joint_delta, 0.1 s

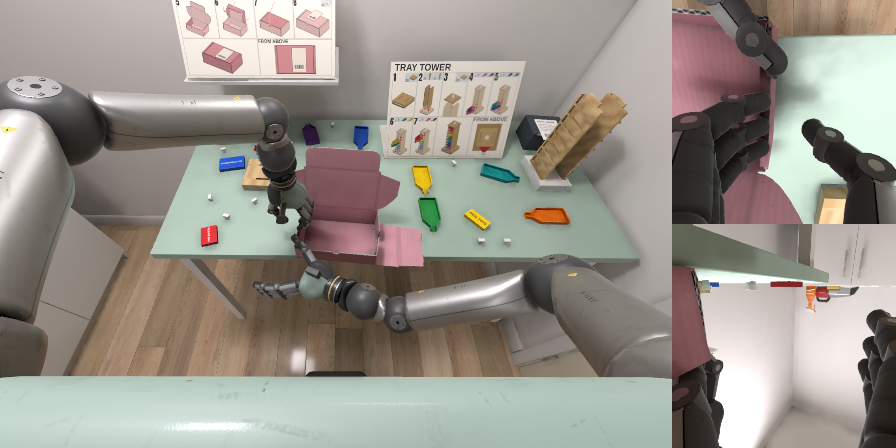R joints 46 27 -114 98 36 -8 -48, 429 140 866, 47 86 -18, -88 46 -9, 126, tips 0 -78 144, 23 74 146, 0 75 146, -23 74 147. L joints 90 22 -112 84 -67 3 57, 554 115 882, 0 -3 -100, 10 99 -3, 27, tips 0 25 145, 23 -20 145, 0 -20 145, -23 -19 145. Torso joints 788. Base. Head 0 56. Camera 115 -1 1503, 56 0 -83, 0 -100 0

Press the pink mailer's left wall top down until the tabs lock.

R492502505485481511553494t500508503i500500500m500500500r500500500 L484484486478504491497510t500499500i500488505m500489505r500488505 T497 B500500500
